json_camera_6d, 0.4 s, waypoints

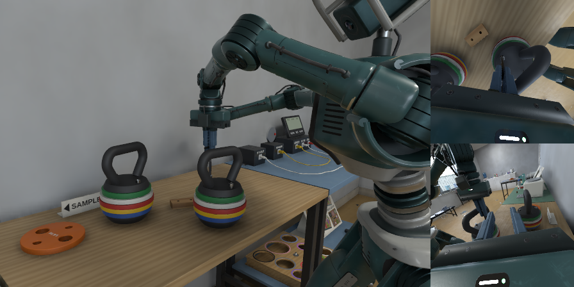R -49 -72 1097, -36 18 -91, -93 -10 35, 34. L -16 22 934, -1 98 19, 89 9 -44, 6. Base. Camera 412, 3 -98 -20
{"right": {"position": [-0.049, -0.072, 1.097], "rotation": [0.027, -0.978, -0.208, -0.932, -0.100, 0.349], "gripper": 0.034}, "left": {"position": [-0.016, 0.022, 0.934], "rotation": [0.453, -0.164, 0.876, 0.891, 0.090, -0.444], "gripper": 0.006}, "base": [0.000, 0.000, 0.000]}

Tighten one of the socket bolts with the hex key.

{"right": {"position": [-0.049, -0.072, 1.097], "rotation": [0.027, -0.978, -0.208, -0.932, -0.100, 0.349], "gripper": 0.034}, "left": {"position": [-0.016, 0.024, 0.935], "rotation": [0.945, -0.050, 0.323, 0.326, 0.177, -0.928], "gripper": 0.000}, "base": [0.000, 0.000, 0.000]}
